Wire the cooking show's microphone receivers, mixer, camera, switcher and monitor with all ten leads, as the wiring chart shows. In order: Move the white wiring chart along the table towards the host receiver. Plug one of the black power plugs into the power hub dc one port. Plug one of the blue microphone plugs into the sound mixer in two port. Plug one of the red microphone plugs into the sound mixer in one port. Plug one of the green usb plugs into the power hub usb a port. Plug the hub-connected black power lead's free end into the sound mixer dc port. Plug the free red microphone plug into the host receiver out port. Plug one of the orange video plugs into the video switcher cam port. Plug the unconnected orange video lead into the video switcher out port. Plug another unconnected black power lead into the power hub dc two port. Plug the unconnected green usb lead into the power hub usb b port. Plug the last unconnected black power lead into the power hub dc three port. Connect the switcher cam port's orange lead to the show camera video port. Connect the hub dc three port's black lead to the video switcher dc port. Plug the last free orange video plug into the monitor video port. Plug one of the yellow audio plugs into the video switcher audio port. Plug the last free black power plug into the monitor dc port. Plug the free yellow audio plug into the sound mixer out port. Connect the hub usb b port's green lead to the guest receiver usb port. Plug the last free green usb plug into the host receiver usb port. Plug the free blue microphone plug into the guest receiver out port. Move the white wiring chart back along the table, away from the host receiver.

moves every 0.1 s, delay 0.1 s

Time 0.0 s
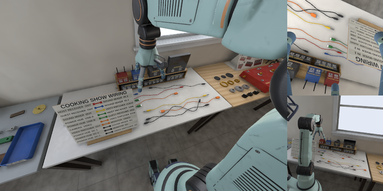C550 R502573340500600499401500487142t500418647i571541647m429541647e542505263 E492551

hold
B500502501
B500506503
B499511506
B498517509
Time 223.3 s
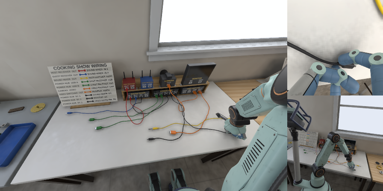C544 R636646314539592500592461499022t500528601i512508633m487508632e572519279 E492545

Rt500500498i500499500m500499500
hold
hold
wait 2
R504499500t500500501
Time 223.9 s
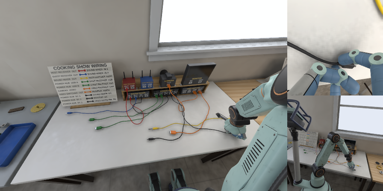C544 R636646314539592500592461499022t500528599i512507633m487508632e572519279 E492545

R508498500
R506499499t500500502
Rt500500502
R500500500
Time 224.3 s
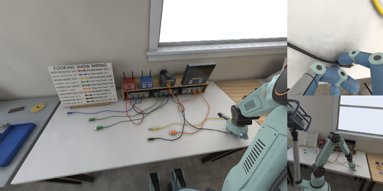C544 R638646313539592500592461499022t500528601i512507633m487507632e573519279 E492545

Rt500500498
Ri496498501m504497501
Ri494496501m506497501
Ri491495495m509495495
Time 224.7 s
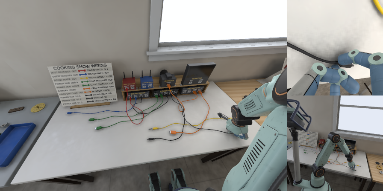C544 R638645313539592500592461499018t500528599i510506634m490506634e573519279 E492545

Ri490494492m510495492
Rt500500501i490495492m511495492
Rm510497494
Rt500500502i491499495m509499495
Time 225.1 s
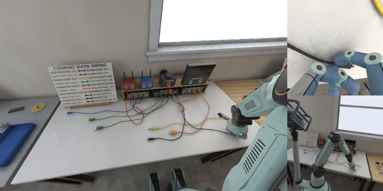C544 R638646313539592500592461499014t500528600i509501631m492501631e573519279 E492545

Rt500500502
hold
Rt500500498
hold
hold
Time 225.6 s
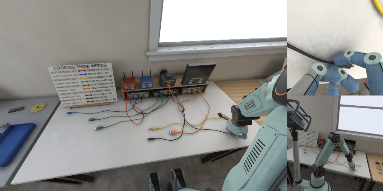C544 R638646313539592500592461499014t500528600i509501631m492501631e573519279 E492545

R499489500499496501500
R498477502498491502500
R495470507498487503500
R492469512498485504500
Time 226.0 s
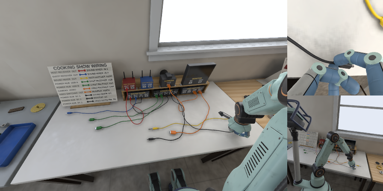C544 R637637315536593503592463511014t500528599i509501631m492501631e569515274 E492545

R489475517498484504500
R486483521498483504500
R484489525498483504500
R483493526499483503500
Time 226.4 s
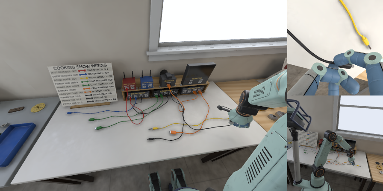C544 R631629324530595508588469535014t500528599i509501631m492501631e565513271 E492545

R483497526499483503500
R483498527499482503500
R483500528500482503500
R482500528500483502500
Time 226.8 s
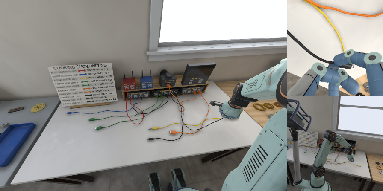C544 R624628336523596514577473558014t500528599i509501631m492501631e565514274 E492545

R482499528501483502500
R482500527501482502500
R483500527501482501500
R483500528502483501500
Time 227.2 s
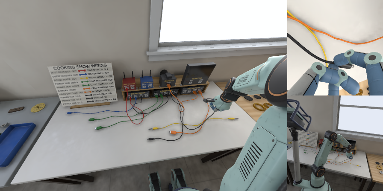C544 R616628349516597520559474576014t500528599i509501631m492501631e565516278 E492545

R482500528502483501500
R483500528502483501500
R483500528502482501500
R483501528503482500500
